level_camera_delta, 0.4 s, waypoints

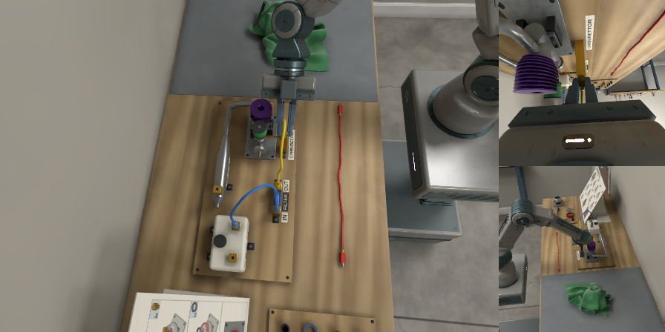R 41 654 332, -7 67 -74, 100 1 -9, 10. Camera 759, -6 93 35, 100 6 0

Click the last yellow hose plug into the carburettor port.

R500513500502500500490
